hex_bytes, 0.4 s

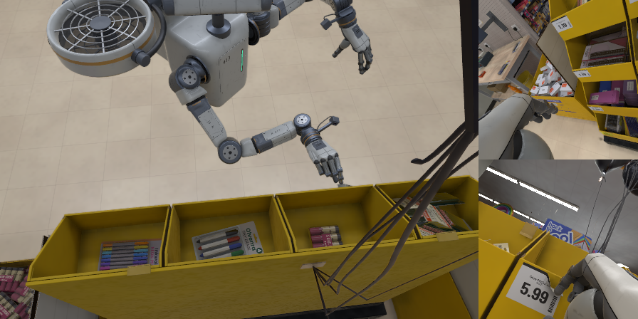R 317 980 510, 38 52 -76, 6 -84 -54, 18, tips 15 22 124, 15 67 124, 6 43 74, -10 40 66, -21 39 60. L 402 916 950, 0 100 0, -75 0 66, 96, tips 15 12 123, 21 -106 124, 4 -106 125, -13 -107 122, -28 -104 102. Camera 1323, 1 86 51, 100 -1 0

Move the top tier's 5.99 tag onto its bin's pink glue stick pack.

7E87D285D800800800CB780080080080582A809800800800800800800800800800800800800800800800000800800800800800800800800800800800800800800800
